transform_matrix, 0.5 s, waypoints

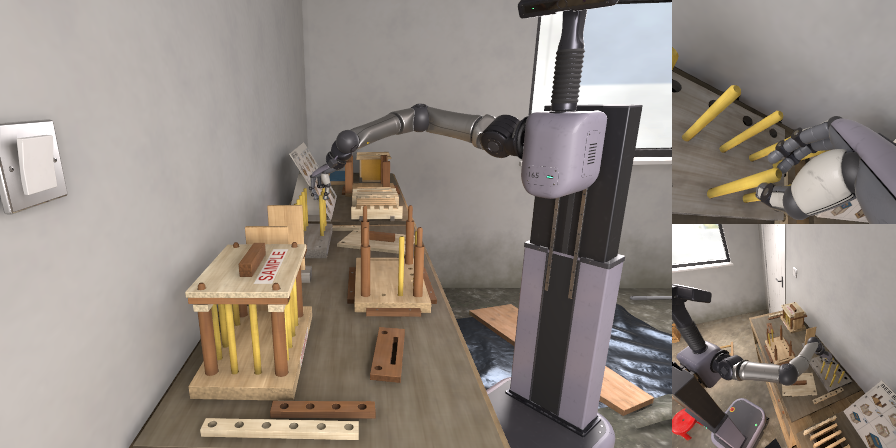R 464 -542 175, 0 0 -100, 35 -94 0, 19, tips 13 24 104, 20 55 106, 6 56 105, -8 34 55. Base. Camera 1242 582 483, -57 -77 -28, -80 60 -2
matrix: 0.938 0.348 -0.005 0.464 0.348 -0.938 -0.003 -0.542 -0.005 0.001 -1.000 0.175; gripper: 0.019; thumb: 0.013 0.024 0.104; index: 0.020 0.055 0.106; middle: 0.006 0.056 0.105; ring: -0.008 0.034 0.055
base: 0.000 0.000 0.000

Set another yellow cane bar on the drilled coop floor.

matrix: 0.938 0.348 -0.003 0.464 0.348 -0.938 -0.002 -0.541 -0.004 0.001 -1.000 0.173; gripper: 0.013; thumb: 0.013 0.029 0.104; index: 0.020 0.048 0.105; middle: 0.006 0.051 0.105
